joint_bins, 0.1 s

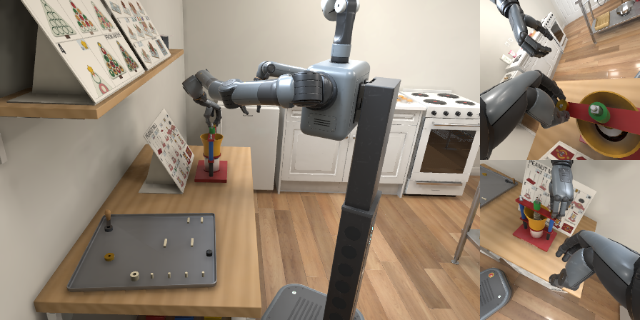R joints 24 72 -20 116 88 -73 13, 514 -256 272, -32 13 -94, 83 51 -21, 40, tips 17 18 124, 26 75 125, 6 75 124, -15 75 121. L joints 77 12 -55 42 102 -78 -72, 634 -75 229, 0 -1 -100, 33 94 -1, 21, tips 17 -26 123, 25 -64 125, 6 -63 124, -13 -42 57. Torso joints 840. Base. Camera -257 1271 739, 44 -81 -40, -87 -49 3

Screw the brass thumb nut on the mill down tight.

128 128 128 128 128 128 128 106 128 128 128 128 128 128 128 128 128 128 128 128 128 128 128 127 128 128 128 16 127 130 129 128 126 129 128 127 128 128 127 127 128 128 128 128
